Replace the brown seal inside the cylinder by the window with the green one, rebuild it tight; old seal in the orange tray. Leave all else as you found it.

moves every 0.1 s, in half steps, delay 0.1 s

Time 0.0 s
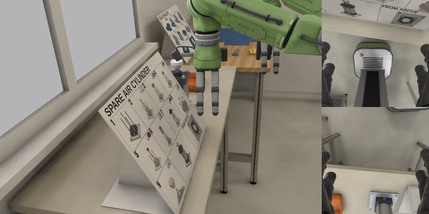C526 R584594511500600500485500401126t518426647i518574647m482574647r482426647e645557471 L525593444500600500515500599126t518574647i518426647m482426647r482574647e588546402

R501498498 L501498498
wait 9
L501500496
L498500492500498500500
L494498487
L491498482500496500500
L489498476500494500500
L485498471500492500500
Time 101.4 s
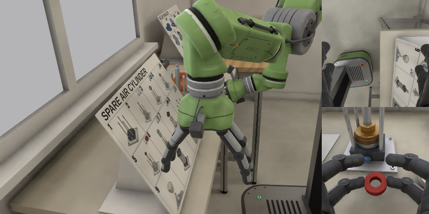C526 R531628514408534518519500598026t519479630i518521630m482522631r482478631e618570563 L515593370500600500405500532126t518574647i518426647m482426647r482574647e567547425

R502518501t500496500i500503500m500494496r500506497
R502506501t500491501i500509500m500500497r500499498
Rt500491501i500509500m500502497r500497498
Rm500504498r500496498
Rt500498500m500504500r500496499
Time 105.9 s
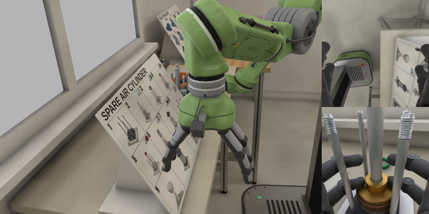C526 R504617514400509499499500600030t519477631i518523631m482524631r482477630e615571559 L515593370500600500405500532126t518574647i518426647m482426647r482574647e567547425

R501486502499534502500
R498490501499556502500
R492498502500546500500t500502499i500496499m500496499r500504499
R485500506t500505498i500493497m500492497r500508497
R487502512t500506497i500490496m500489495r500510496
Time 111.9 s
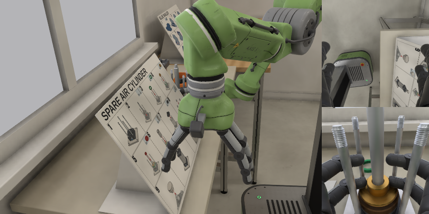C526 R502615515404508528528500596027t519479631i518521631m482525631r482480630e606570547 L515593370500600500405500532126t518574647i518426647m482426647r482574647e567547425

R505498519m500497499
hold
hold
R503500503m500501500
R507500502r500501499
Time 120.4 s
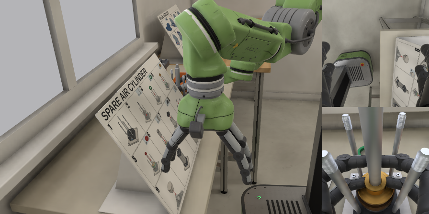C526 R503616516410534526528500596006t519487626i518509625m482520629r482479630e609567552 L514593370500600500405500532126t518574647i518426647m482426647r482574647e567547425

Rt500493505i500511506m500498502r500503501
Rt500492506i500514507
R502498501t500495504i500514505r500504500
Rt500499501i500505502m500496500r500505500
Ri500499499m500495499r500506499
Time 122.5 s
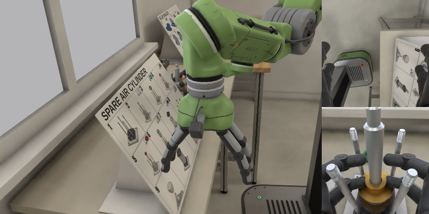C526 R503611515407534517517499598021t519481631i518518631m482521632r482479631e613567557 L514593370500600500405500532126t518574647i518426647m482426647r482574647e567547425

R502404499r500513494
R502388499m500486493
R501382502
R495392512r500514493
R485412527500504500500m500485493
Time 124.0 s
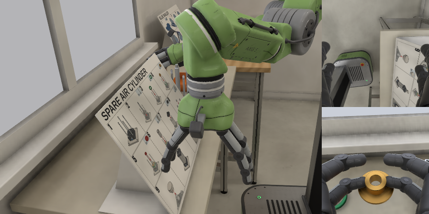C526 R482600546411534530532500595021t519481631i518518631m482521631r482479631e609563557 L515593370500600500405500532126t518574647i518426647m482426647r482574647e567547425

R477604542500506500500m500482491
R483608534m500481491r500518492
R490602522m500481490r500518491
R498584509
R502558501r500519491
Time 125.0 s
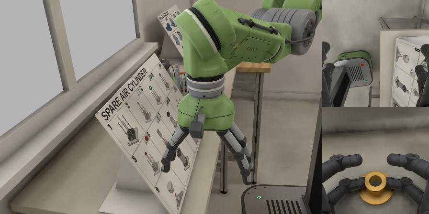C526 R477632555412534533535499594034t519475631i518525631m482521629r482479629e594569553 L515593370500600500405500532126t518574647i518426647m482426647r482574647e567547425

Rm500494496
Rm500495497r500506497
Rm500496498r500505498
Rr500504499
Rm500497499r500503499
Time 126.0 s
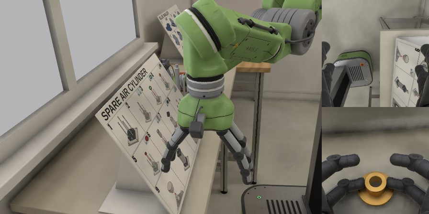C526 R477632555412534534536499593038t519473631i518527631m482523629r482477629e594569553 L515593370500600500405500532126t518574647i518426647m482426647r482574647e567547425

Rm500502501r500498501
R501486502m500502501r500497501
R501462502m500503501r500497501
R504434499
R509410493
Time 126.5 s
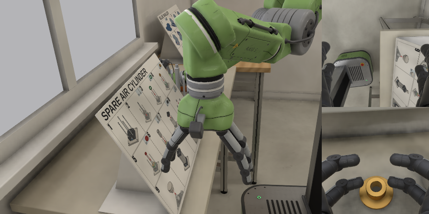C526 R477627555412534534536499593038t519473631i518527631m482525630r482474630e596569553 L514593370500600500405500532126t518574647i518426647m482426647r482574647e567547425

R516396483498498501500t500496500i500505500m500506500r500495500
R523394473t500492505i500510507m500511507r500489507
R531400462501498502500t500489510i500513512m500513512r500487512
R535406455502498501500t500490510r500490510
R538410450500496500500m500504505
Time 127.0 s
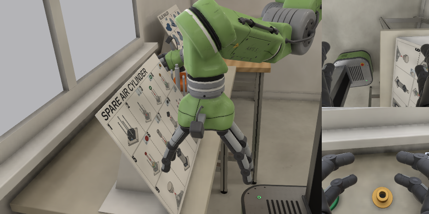C526 R482602548412534532534500594060t519463639i518539640m482539640r482461640e607565556 L515593370500600500405500532126t518574647i518426647m482426647r482574647e567547425

R538412445500496500500t500496503
R542422442t500500501
R548436436501498502500t500502499
R552456433501496502500t500501499
R553476431500496500500
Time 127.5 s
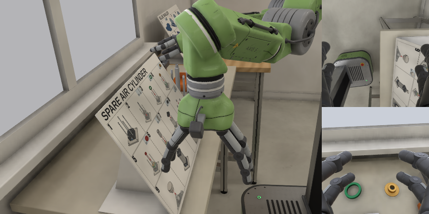C526 R493582532411534529531500595065t519460643i518541643m482541642r482459642e613560557 L515593370500600500405500532126t518574647i518426647m482426647r482574647e567547425

R551492431500496500500
R551508431500496500500
R542534444
R526566466501498502500
R513594486
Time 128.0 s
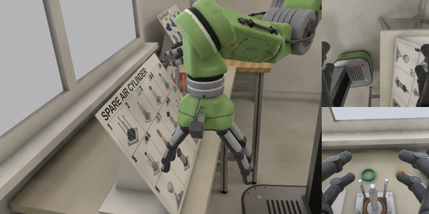C526 R505585516410534527528500596065t519460642i518541643m482541642r482459642e613560557 L515593370500600500405500532126t518574647i518426647m482426647r482574647e567547425

R506606498
R504610501
R503610503
R502600501
R502580501
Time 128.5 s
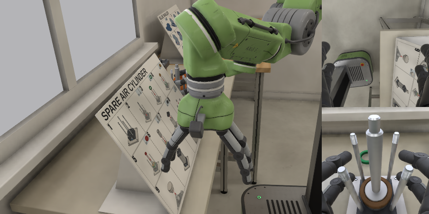C526 R505612515410533527528499596065t519460642i518541643m482541642r482459642e611565554 L515593370500600500405500532126t518574647i518426647m482426647r482574647e567547425

R504552501
R502522501
R502504501
hold
hold
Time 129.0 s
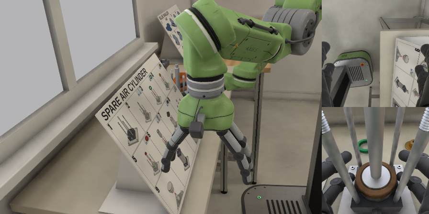C526 R505622515410534526528500596065t519460642i518541643m482541642r482459642e608567551 L515593370500600500405500532126t518574647i518426647m482426647r482574647e567547425

R501498502t500504495i500496494m500496494r500504494
Rt500505498i500494499m500494499r500506499
R499498502t500512498i500483497m500483497r500517497
Rt500518496i500474494m500473494r500527494
R501500502t500517495i500474492m500471491r500530491
R501500502t500509497i500486495r500528491
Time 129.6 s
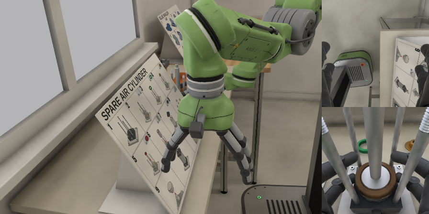C526 R505622515410534526527500596035t519473639i518524638m482536640r482464640e608567551 L515593370500600500405500532126t518574647i518426647m482426647r482574647e567547425

R501498502t500484501i500522502m500501496r500499496
R501494502t500482501i500529502m500501495r500499495
R501488502i500524501r500500494
R502484501i500508500m500499497
R502482501
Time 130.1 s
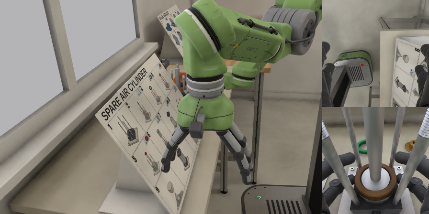C526 R505621515410534526527499596056t519465637i518537637m482538636r482462636e608567551 L514593370500600500405500532126t518574647i518426647m482426647r482574647e567547425

R502482501i500498500
R503488503m500498499r500502500
Rm500498500r500502501
hold
Rm500498501r500502501
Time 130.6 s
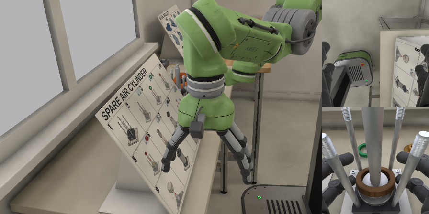C526 R505618515410534526527500596057t519464636i518537637m482537635r482463635e609567552 L515593370500600500405500532126t518574647i518426647m482426647r482574647e567547425

Rm500498501r500502501
Rr500502501
Rm500497501r500502501
R502484501r500503501
R502462501
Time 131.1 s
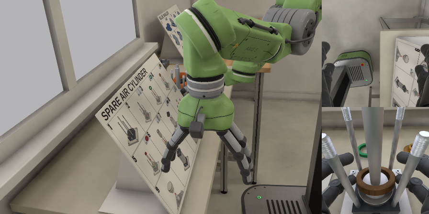C526 R505618515410534526527500596057t519464636i518537637m482537636r482463636e609567552 L515593370500600500405500532126t518574647i518426647m482426647r482574647e567547425

R502436501
R501410502
R501394502
R502390501
R503392503r500503499
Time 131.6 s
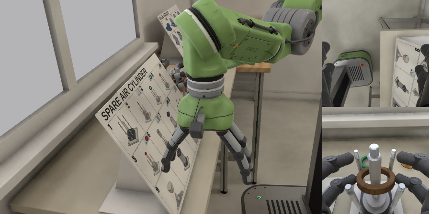C526 R505600515410534526527500596057t519464636i518537637m482537637r482463637e612563556 L515593370500600500405500532126t518574647i518426647m482426647r482574647e567547425

R503398510499502498500m500497500
R505418532498504494500
R509450562497506490500
R515476589496506487500
R517492603493508483500r500503499
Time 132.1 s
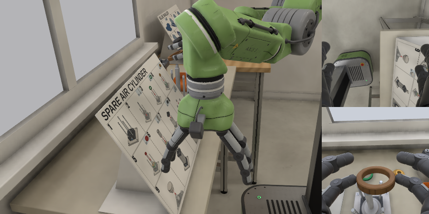C526 R506578521412538527529500596057t519464636i518537637m482537637r482463637e616559559 L514593370500600500405500532126t518574647i518426647m482426647r482574647e567547425

R518506607493510483500
R516518608495510483500m500496499
R516532601495508483500
R515544596496508485500
R515558589494508485500
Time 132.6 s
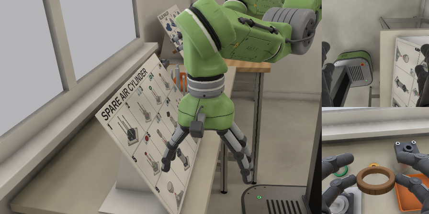C526 R510581548421553530535500594057t519464636i518537637m482537637r482463637e627555566 L515593370500600500405500532126t518574647i518426647m482426647r482574647e567547425

R515568583494506487500
R516576577495506489500
R515580575497506488500
R513580573494506487500
R513578573495506489500
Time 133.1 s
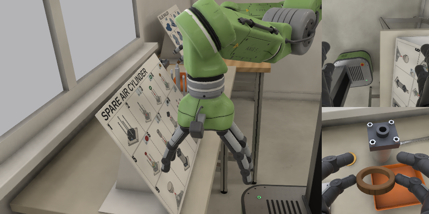C526 R513600569429564531540500592057t519464636i518537637m482537637r482463637e633556562 L515593370500600500405500532126t518574647i518426647m482426647r482574647e567547425

R513570567495506489500
R511556553498504492500
R508536535498502494500m500496499
R505516517
hold
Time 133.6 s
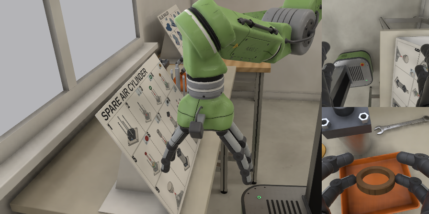C526 R515616583436570531543500590057t519464636i518537637m482537637r482463637e631559558 L514593370500600500405500532126t518574647i518426647m482426647r482574647e567547425

hold
R495516504500502500500r500504499
R490536507
R490546507m500497499
R497542505
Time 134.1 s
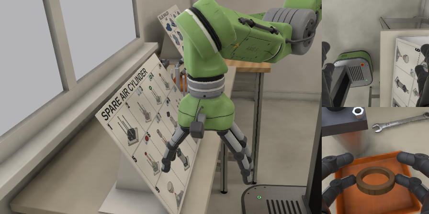C526 R514620584437571531544499590057t519464636i518537637m482536637r482463636e629560558 L515593370500600500405500532126t518574647i518426647m482426647r482574647e567547425

R501530504
R504518501
R508510498
R515510496r500504500
R517512495
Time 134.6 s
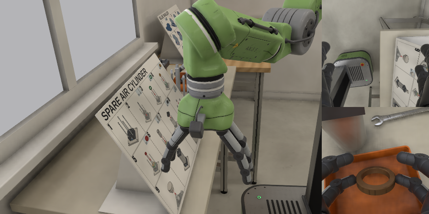C526 R514627585437571532544499590057t519464636i518537637m482537636r482463636e627562558 L515593370500600500405500532126t518574647i518426647m482426647r482574647e567547425

R515514494m500496499
R513516494
R512518497t500498503i500503504m500499504r500501504
R508512500t500498504m500500505r500500505
Rm500500505r500499504
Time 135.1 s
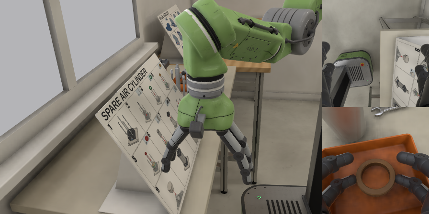C526 R517631583437571531544499590058t519463637i518537638m482537637r482464638e630562558 L515593370500600500405500532126t518574647i518426647m482426647r482574647e567547425

Rm500500503
Rt500499501i500501502m500502503r500498502
R502496501t500497502i500501502m500503501r500497501
R502492501
hold
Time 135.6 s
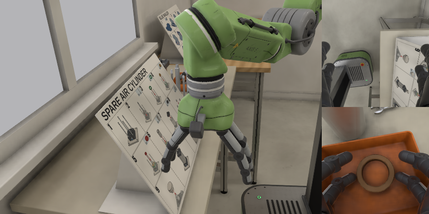C526 R517632583437571531544499590064t519460641i518541642m482539643r482461643e630562558 L515593370500600500405500532126t518574647i518426647m482426647r482574647e567547425

hold
hold
R502472501
R500442500
R497412497
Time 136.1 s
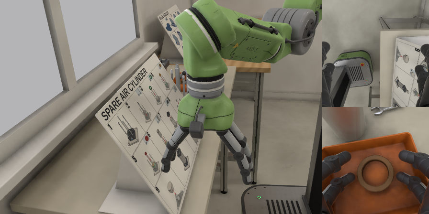C526 R517629583437571531544499590066t519459642i518541642m482540643r482459643e631562558 L515593370500600500405500532126t518574647i518426647m482426647r482574647e567547425

R493398490499498498500
R477396471497496497500
R460410453496492493500t500499502i500502502m500502502r500498502
R448438440495490491500
R444464435495490489500i500501502
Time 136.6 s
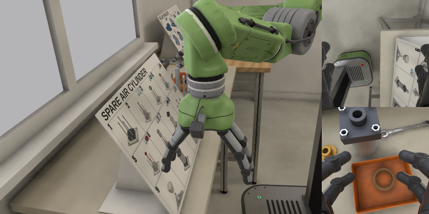C526 R513606577437573529541500591067t519458643i518542643m482541643r482459643e629557559 L515593370500600500405500532126t518574647i518426647m482426647r482574647e567547425

R452486441495490491500
R459496449496492493500
R454504442495490491500
R442508427495486489500
R433516417494486487500
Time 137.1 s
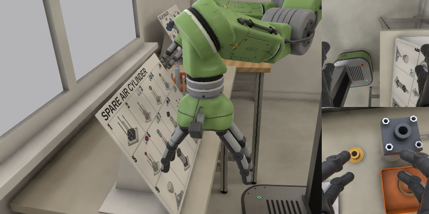C526 R500602561442578521534499594069t519457644i518543645m482543645r482457645e613556559 L514593370500600500405500532126t518574647i518426647m482426647r482574647e567547425

R430522414496486487500
R432530413496484487500
R434538415494484487500
R435542417494486487500
R435544419495486489500
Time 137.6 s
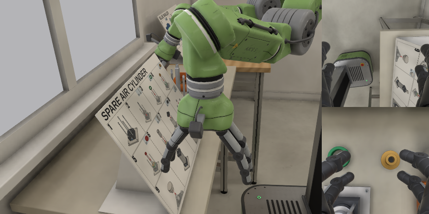C526 R482609539450586512522499598069t519457644i518543645m482543645r482457645e588554552 L514593370500600500405500532126t518574647i518426647m482426647r482574647e567547425

R438548420497486488500
R444554427497488490500
R460554449496490493500
R480554474
R496536493
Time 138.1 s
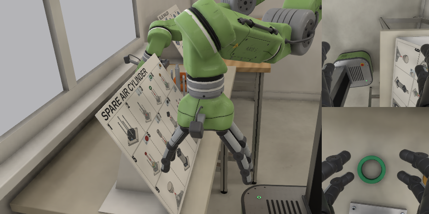C526 R467623519458591506511499599069t519457644i518543645m482543645r482457645e564546541 L514593370500600500405500532126t518574647i518426647m482426647r482574647e567547425

hold
hold
hold
R503508503499500496500
R502518501500500492500
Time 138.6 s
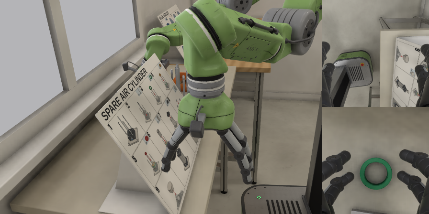C526 R466627518458591504510500599069t519457644i518543645m482543645r482457645e561545540 L515593370500600500405500532126t518574647i518426647m482426647r482574647e567547425

R501528502
R503534503
R505524503
hold
R505502503
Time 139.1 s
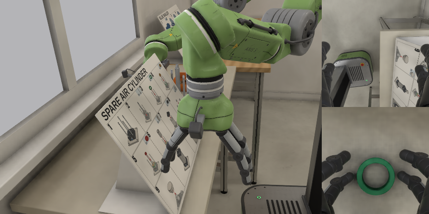C526 R466634518461592504510500599069t519457644i518543645m482543645r482457644e557543539 L514593370500600500405500532126t518574647i518426647m482426647r482574647e567547425

R505502503t500503496i500497496m500497496r500503496
Rt500506492i500495493m500495493r500505493
R502502501m500495493r500505493
Rt500503495i500496493m500496493r500504493
Rt500502499i500499500m500499500r500501500
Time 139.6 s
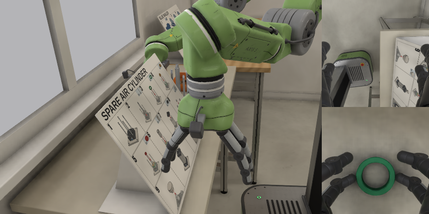C526 R466635518461592504510500599058t519463637i518537639m482538639r482462638e557543539 L514593370500600500405500532126t518574647i518426647m482426647r482574647e567547425

Rt500503504i500492501m500491501r500509501
Rt500510502i500484498m500482498r500518498
Rt500515499i500477493m500475493r500525493
Rt500511498i500484495m500477493r500523493
Rt500488502i500514500m500500496r500499496
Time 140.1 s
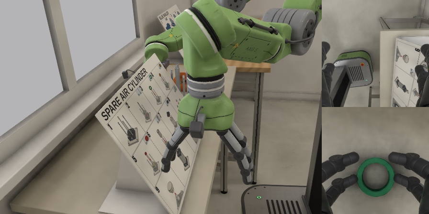C526 R466634518461592504510500599032t519474638i518521635m482535638r482466638e557543539 L515593370500600500405500532126t518574647i518426647m482426647r482574647e567547425

Rt500487498i500519502m500502496r500498496
R503500503m500503496r500497496
R505504503m500502497
R505506503m500501499
R504508501m500499501r500501501
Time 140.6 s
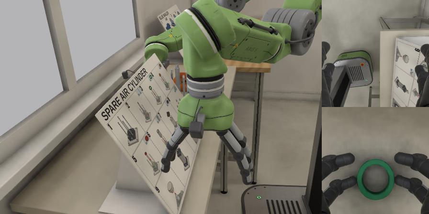C526 R466635518461592504511500599053t519465635i518534635m482536633r482464633e556543539 L515593370500600500405500532126t518574647i518426647m482426647r482574647e567547425

R502504501
R502502501
Rm500498501
Rr500502501
Rm500497501
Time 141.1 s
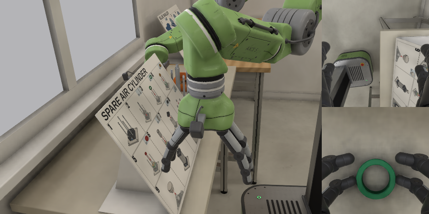C526 R466636518461592504510500599053t519465635i518534635m482537634r482464634e555542538 L515593370500600500405500532126t518574647i518426647m482426647r482574647e567547425

Rr500502501
R503498503
R503476503m500496500
R506450507
R516424518500502500500r500503500
R531416535500504500500
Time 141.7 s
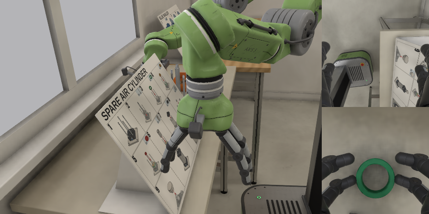C526 R466630519461592504510500599053t519465635i518534635m482536635r482463635e558544539 L514593370500600500405500532126t518574647i518426647m482426647r482574647e567547425

R550436559500508500500r500504499
R566470579500510500500m500496499
R574496591500512500500r500504499
R576504591500512500500r500504499
R579508586501514498500
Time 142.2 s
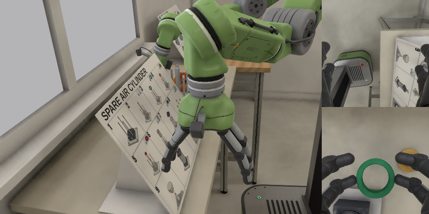C526 R481619536461592507518501598053t519465635i518534635m482535635r482464635e578551549 L515593370500600500405500532126t518574647i518426647m482426647r482574647e567547425

R583508580501514498500m500496499
R591508572502514499500r500504499
R599508563502512499500
R605508553502512499500r500505499
R609508546502514499500m500496499
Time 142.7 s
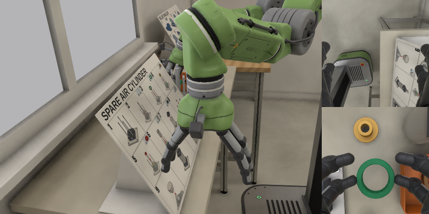C526 R503621554462592511529500596054t519465635i518534635m482535635r482464635e601556557 L515593370500600500405500532126t518574647i518426647m482426647r482574647e567547425

R612510535500514500500r500505498
R614510528499514498500
R616508521501512498500
R613510518502512499500m500496498
R600528515500510500500e586496511
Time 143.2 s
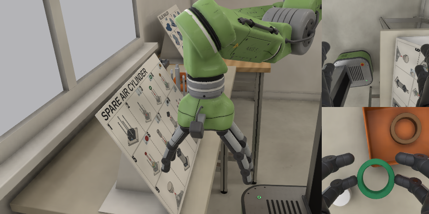C526 R531623562464592515539500592054t519465635i518534635m482535635r482465634e627555561 L515593370500600500405500532126t518574647i518426647m482426647r482574647e567547425

R577546515500508500500
R546560510
R518558505r500503500
R504542501
R502520501501502502500m500496500
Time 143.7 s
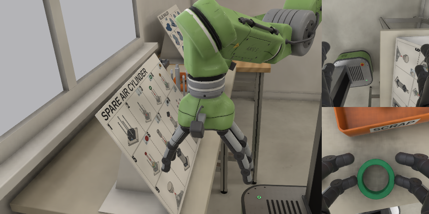C526 R545635564465592517543500590054t519465635i518534635m482535634r482465634e641556562 L515593370500600500405500532126t518574647i518426647m482426647r482574647e566547425

R502504501506502513500
R506498500513500525500
R510498499518500532500
R508498500516500535500
R509498502516500535500
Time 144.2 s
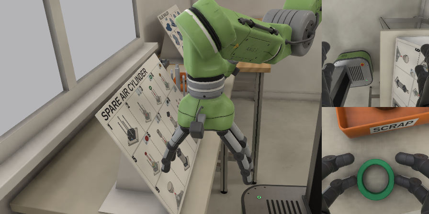C526 R545635564449582525544500590054t519465635i518534635m482535634r482465634e645556567 L515593370500600500405500532126t518574647i518426647m482426647r482574647e566547425

R506498500518498532500
R506500500518498534500
R506500498518500534500
R506500500516500535500r500503500
R506500500516500535500
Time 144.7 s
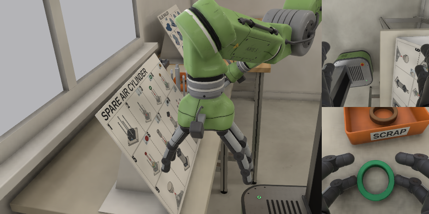C526 R546634564428560536544500590054t519465635i518534635m482535634r482465634e646558579 L515593370500600500405500532126t518574647i518426647m482426647r482574647e566547425

R506498500518500534500
R506498498518500534500m500497500
R506500498519500536500
R506500498515500531500
R502498499505500509500
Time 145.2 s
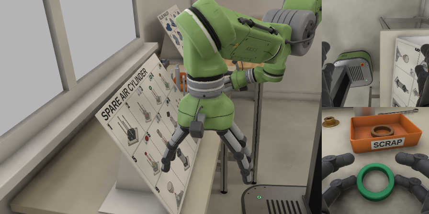C526 R546633563414530542544500590053t519465635i518534635m482535635r482465635e635563585 L515593370500600500405500532126t518574647i518426647m482426647r482574647e566547425

R499498502494500487500e521500509 Le500498500
R499498502492502486500
hold
hold
hold
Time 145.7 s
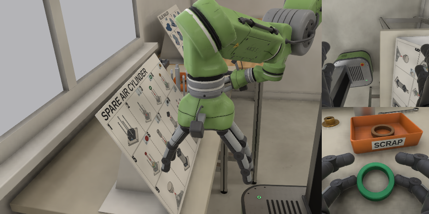C526 R546633563416534542544500590053t519465635i518534635m482535635r482465635e636564586 L515593370500600500405500532126t518574647i518426647m482426647r482574647e566547425

hold
R502500501
R502488501m500497499
R501466502
R495438497500498500500
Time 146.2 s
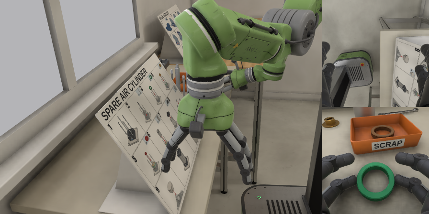C526 R546631563416534542544500590053t519465635i518534635m482535635r482465635e636564586 L515593370500600500405500532126t518574647i518426647m482426647r482574647e566547425

R488416487
R478406473500496500500
R466408460r500504499
R459414451501496502500
R456416448501494502500
